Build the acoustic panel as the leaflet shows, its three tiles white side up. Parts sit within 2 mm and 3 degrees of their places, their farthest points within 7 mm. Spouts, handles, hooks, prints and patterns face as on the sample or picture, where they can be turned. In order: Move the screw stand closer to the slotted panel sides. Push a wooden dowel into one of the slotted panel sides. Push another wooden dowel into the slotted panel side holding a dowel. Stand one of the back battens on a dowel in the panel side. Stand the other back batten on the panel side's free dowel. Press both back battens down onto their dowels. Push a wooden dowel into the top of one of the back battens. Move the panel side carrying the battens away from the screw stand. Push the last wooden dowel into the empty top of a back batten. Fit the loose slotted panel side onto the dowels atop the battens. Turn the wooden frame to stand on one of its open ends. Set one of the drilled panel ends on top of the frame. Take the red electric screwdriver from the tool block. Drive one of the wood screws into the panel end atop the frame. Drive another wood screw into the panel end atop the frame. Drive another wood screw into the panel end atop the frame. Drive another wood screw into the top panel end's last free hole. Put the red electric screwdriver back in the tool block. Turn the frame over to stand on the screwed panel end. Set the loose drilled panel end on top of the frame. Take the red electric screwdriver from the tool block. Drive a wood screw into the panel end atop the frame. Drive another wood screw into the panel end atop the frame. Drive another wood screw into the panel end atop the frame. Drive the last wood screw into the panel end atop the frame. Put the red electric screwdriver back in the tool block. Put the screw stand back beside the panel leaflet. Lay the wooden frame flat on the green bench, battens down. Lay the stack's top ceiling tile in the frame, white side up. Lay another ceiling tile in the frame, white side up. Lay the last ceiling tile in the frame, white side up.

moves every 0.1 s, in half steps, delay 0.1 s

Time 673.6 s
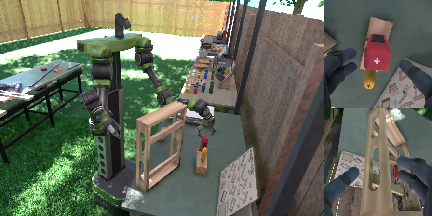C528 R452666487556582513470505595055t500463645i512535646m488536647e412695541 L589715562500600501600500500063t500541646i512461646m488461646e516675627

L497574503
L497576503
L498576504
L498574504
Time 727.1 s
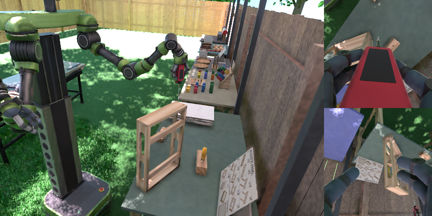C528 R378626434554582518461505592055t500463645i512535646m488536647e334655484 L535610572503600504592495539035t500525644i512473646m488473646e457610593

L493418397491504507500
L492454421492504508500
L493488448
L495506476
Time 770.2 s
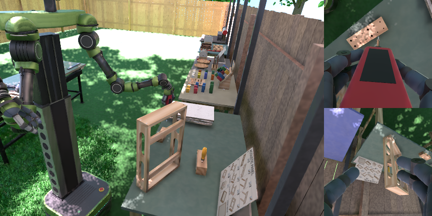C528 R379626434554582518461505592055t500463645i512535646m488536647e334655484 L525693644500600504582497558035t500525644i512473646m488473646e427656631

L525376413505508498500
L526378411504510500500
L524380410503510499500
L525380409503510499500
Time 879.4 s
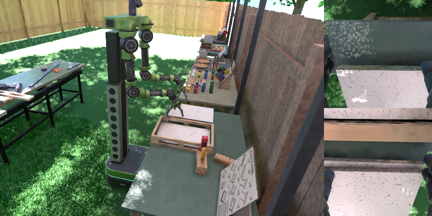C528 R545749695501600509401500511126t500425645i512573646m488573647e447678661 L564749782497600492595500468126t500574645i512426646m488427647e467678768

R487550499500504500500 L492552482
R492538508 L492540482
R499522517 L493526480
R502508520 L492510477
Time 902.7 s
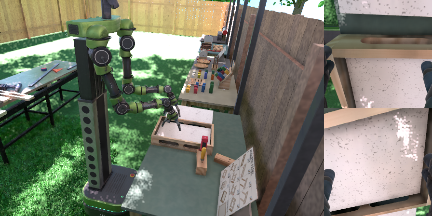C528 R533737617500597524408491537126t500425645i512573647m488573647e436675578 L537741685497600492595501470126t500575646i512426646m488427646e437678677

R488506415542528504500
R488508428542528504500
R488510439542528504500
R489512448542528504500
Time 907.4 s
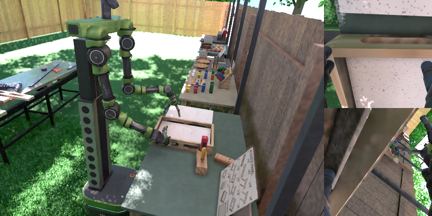C528 R530749608538526589449426543126t500424645i512573647m488573647e426677568 L537741685497600492595501470126t500575646i512426646m488427646e438678677

hold
Rt500502501
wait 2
R498498504
hold
R498498506
Rt500502501
Rt500503501
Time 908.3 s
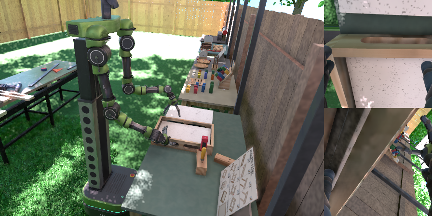C528 R530749608538526589449426544126t500424645i512573647m488573647e426677568 L537741685497600492595501470126t500575646i512426646m488427646e438678677

hold
hold
hold
hold
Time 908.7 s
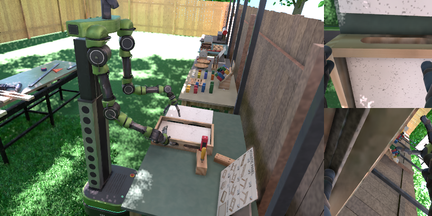C528 R530749609538526589449426543126t500426646i512573647m488573647e426677568 L537741685497600492595501470126t500575646i512426646m488427646e438678677

hold
R494498482
R491498464
R488498452t500501500
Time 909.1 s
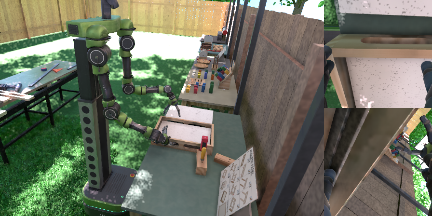C528 R530749607537526589449426543126t500427646i512573647m488573647e426677568 L537741685497600492595501470126t500575646i512426646m488427646e438678677

R488500450t500499500
R491500464t500498499
R494500478
hold
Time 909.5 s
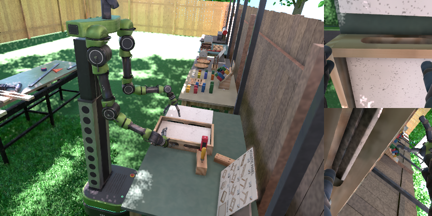C528 R529749601537526589448426543126t500426646i512573647m488573647e425678567 L537741685497600492595501470126t500575646i512426646m488427646e438678677

hold
hold
hold
L493498501492496503500
R498498499 L487496505484490507500
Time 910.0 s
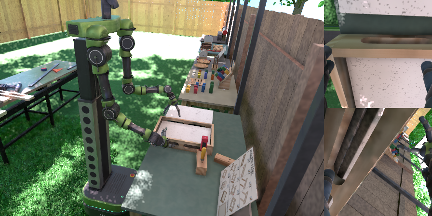C528 R529749600537526589448426543126t500425645i512573647m488573647e425678567 L537741685496599490596501470126t500575646i512426646m488427646e438678677

L481496509472484510500
L476494512465480512500
L473494513460478514500
L472494515457478515500
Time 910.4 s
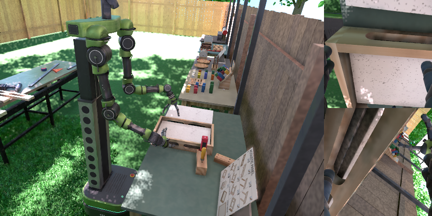C528 R529749600537526589448426543126t500425645i512573647m488573647e425678567 L534741686493597475598502479126t500575646i512426646m488427646e439678677

L471496514455478514500
L471496514455478514500
L469496513457476515500
L469494513457476515500
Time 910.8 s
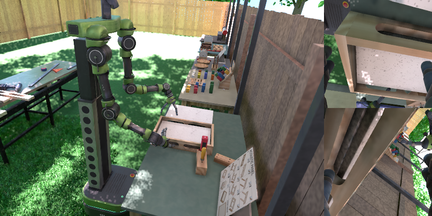C528 R529749600537526589448426543126t500425645i512573647m488573647e425678567 L529740688490587453599506489126t500575646i512426646m488427646e441678679

L469496513456476517500
L469496513457478515500
L469496511457478515500
L469496511457478515500
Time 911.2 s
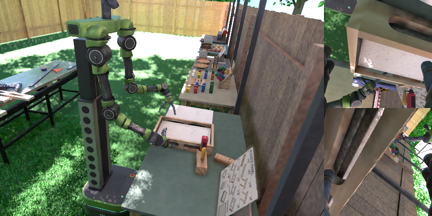C528 R529749600537526589448426543126t500425645i512573647m488573647e425678567 L525740689491574433599512500126t500575646i512426646m488427646e442678680

L469496511455476516500
R496498500 L469498511455476516500
R483498504 L469498513457476515500
R468500509 L468500510457478515500
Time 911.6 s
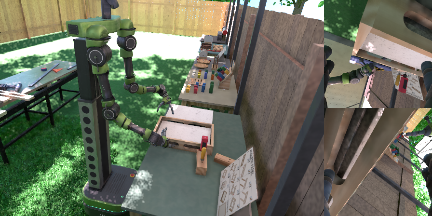C528 R528749600537526589448426543126t500425645i512573647m488573647e424678567 L521739691495555417597521508126t500575646i512426646m488427646e444678683

R453500513 L468506510457478515500
R446498517 L468518509458478513500
R440498519 L474544505468482510500
R440498519 L481568499477488508500
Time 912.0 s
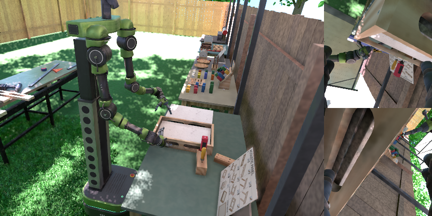C528 R521749603537526589449426543126t500425645i512573647m488573647e417678568 L517741692502536407594530513126t500575646i512426646m488427646e445678686

R446498517 L489578495
R453500513500500500500 L496568494
R468498509 L498546495
hold
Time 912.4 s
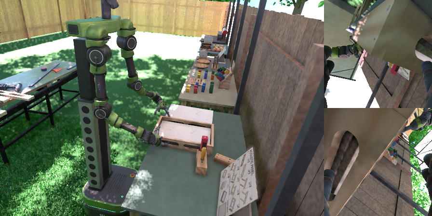C528 R514749605538526589449426543126t500425645i512573647m488573647e409678569 L516752692503530405593533514126t500575646i512426646m488427646e450676692

hold
L496502498
hold
R498500499
R499500502 L499500497
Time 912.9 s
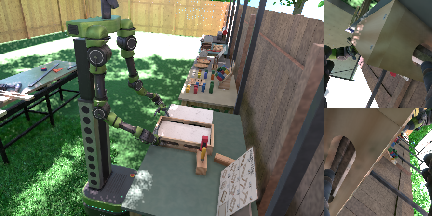C528 R513749605537526589449426543126t500425645i512573647m488573647e408678569 L515753691503531405593533514126t500575646i512426646m488427646e451676692

R500500515 L500506489
R503500529 L500512478501500498500
R504500536 L501516470
R505500535 L503518467
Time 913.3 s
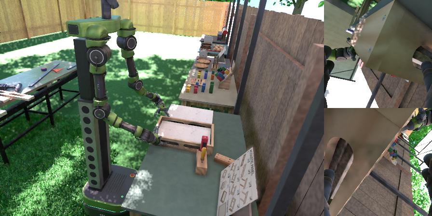C528 R514749609537526589449426543126t500425645i512573647m488573647e409678569 L516754689503531405593533514126t500575646i512426646m488427646e451676692

R503500523 L503516467
L502514468
L498510473
L496504479
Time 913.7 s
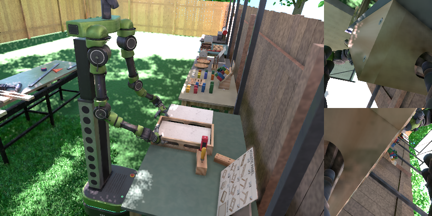C528 R514749612537526589449426543126t500425645i512573647m488573647e410678569 L517757685504531405594532514126t500577645i512426646m488427646e451676691

L495500485t500497501
hold
Lt500495502
Lt500494502
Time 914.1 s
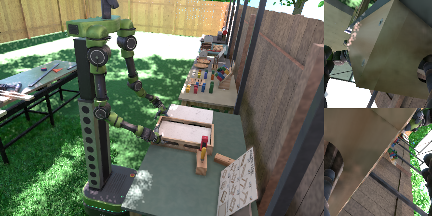C528 R514749612537526589449426543126t500425645i512573647m488573647e410678569 L517757683504532405593532515126t500576644i512426646m488427646e450676690

hold
Lt500493503
Lt500493503
hold
Lt500492503
R497498497
Lt500492504
Lt500492504
hold
Lt500491503
Lt500491503
hold
Lt500491503
Lt500492503
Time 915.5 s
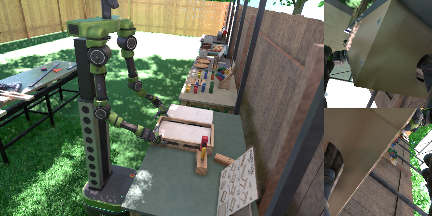C528 R514749611537526589449426543126t500425645i512573647m488573647e409678569 L517757684504532405593532515126t500574646i512426646m488427646e450676690

L496498498
L500498506
L508498508
L516498504
L518498499t500495502
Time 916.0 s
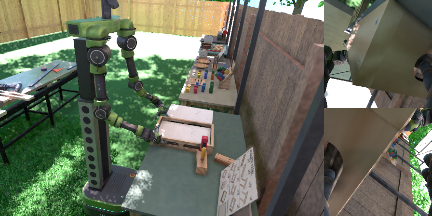C528 R514749611537526589449426543126t500425645i512573647m488573647e409678569 L518757684504531405594532514126t500571647i512426646m488427646e452676691

L516498493t500498501
L511498489t500503499
L503498486t500506498
L499498487
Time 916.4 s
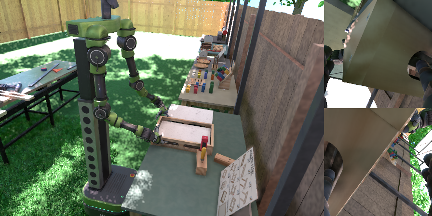C528 R514749611537526589449426543126t500425645i512573647m488573647e409678569 L520757683503531405593533514126t500571647i512426646m488427646e454676692

Lt500504498
hold
Lt500502499
Lt500501500
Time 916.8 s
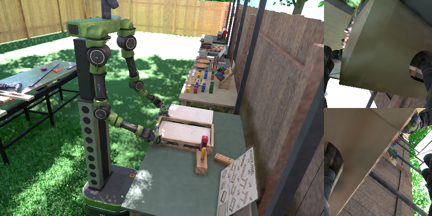C528 R514749611537526589449426543126t500425645i512573647m488573647e409678569 L520757682504531405593533514126t500575645i512426646m488427646e453676691

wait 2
L499498497t500499500
L497498497
hold
L497498497
hold
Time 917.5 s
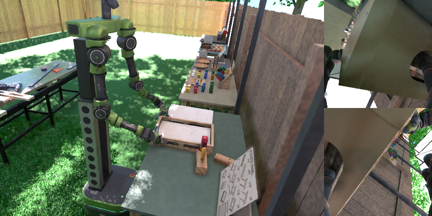C528 R514749611537526589449426543126t500425645i512573647m488573647e409678569 L520757682504531405593533514126t500575645i512426646m488427646e453676690

hold
L498498495
L497498492
hold
L497498492
Lt500499501
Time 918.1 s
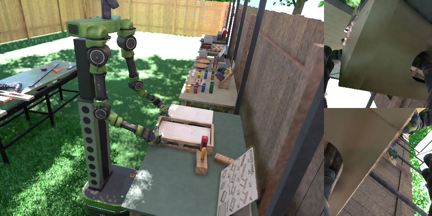C528 R514749612537526589449426543126t500425645i512573647m488573647e409678569 L520757681504531405593533515126t500575645i512426646m488427646e452676690

hold
Lt500498501
hold
Rt500501501
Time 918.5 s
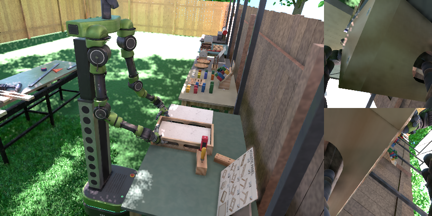C528 R514749611538526589449426543126t500425645i512573647m488573647e409678569 L520757681504531405593533515126t500575645i512426646m488427646e452676689

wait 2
R498498504 L496498494
R499498508 L495498491t500498501
R498498510 L494498493
R496500509t500502501 L493500495
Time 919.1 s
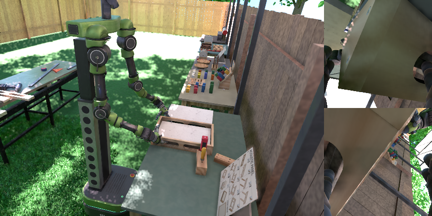C528 R514749612538526589449426544126t500424645i512573647m488573647e409678569 L520757680504532405593532515126t500576645i512426646m488427646e451676689

R494500508t500503501 L493500497
R495500507
Rt500504501 Lt500495502
Rt500504502
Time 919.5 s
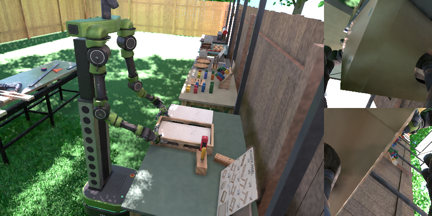C528 R514749612538527588449426544126t500424645i512573647m488573647e409678569 L519757681505532405593532515126t500576645i512426646m488427646e451676689

Rt500505502
Lt500495502
Lt500494502
R497498497t500505502 L497498501
R496498490 L498496510
R494498478 L497490523
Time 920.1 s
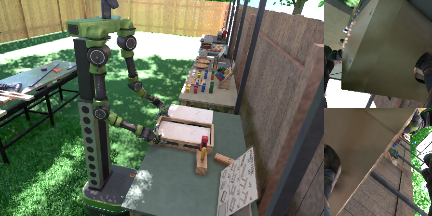C528 R514749612538527588449426544126t500425645i512573647m488573647e408678569 L519757681505532405593532515126t500574646i512426646m488427646e451676689

R493498469503498499500 L498482536
R493498458 L497476549t500498501
R490498455t500498499 L498476553t500503499
R493498465t500497499 L498482540
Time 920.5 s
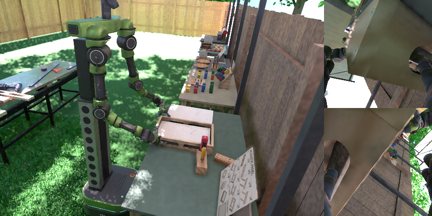C528 R513749607538526589448426543126t500429647i512573647m488573647e408678569 L519754687504531405593532515126t500571647i512426646m488427646e452676692

Rt500497499 Lt500504499
L498494510
R498500495
hold
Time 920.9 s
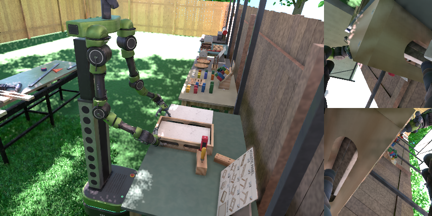C528 R513749604537526589448426543126t500426646i512573647m488573647e408678569 L519753690504531405593533514126t500575646i512426646m488427646e453675693

L498498499
R497498501 L497500497
R502498512 L498506484
R503498523 L498514469
R506500533 L500520457
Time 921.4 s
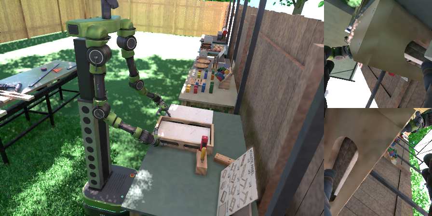C528 R513749605537526589448426543126t500426646i512573647m488573647e408678569 L519753690504531405594533514126t500575646i512426646m488427646e453675693

R505500535 L502522453
R504500532 L502516460
R505498526 L498508467
R504498521 L495502474
